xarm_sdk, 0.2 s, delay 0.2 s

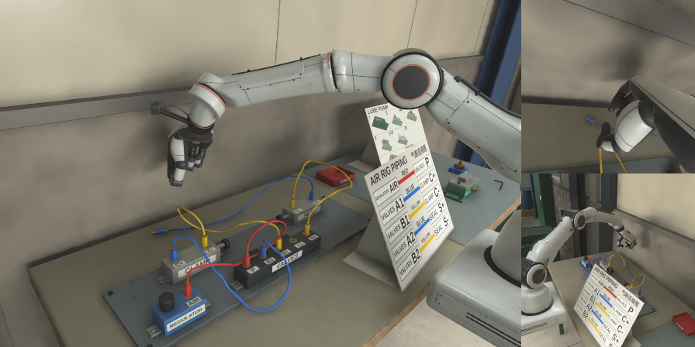R 809 395 178, -1 27 -96, 91 -39 -11, 17, tips 24 40 154, 24 94 156, 9 62 105, -14 57 94, -30 55 84. Base. Camera 2 839 627, 66 -63 -42, -67 -74 5
arm.set_servo_cartesian([808.9, 395.1, 177.7, -173.3, -14.2, 65.4])
arm.set_gripper_position(104)
arm.move_thumb(24.3, 39.6, 154.4)
arm.move_index(24.1, 93.6, 156.5)
arm.move_middle(9.0, 61.7, 105.3)
arm.move_ring(-14.1, 57.2, 93.9)
arm.move_little(-30.3, 55.5, 84.5)
base.move(0.0, 0.0, 0.0)

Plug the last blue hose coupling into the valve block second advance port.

arm.set_servo_cartesian([836.2, 417.8, 122.3, -179.4, -28.8, 63.5])
arm.move_thumb(24.4, 39.3, 154.3)
arm.move_index(24.0, 93.2, 156.4)
arm.move_middle(9.0, 61.8, 105.6)
arm.move_ring(-14.2, 57.2, 94.0)
arm.move_little(-29.7, 56.1, 83.7)
base.move(0.0, -0.1, 0.0)
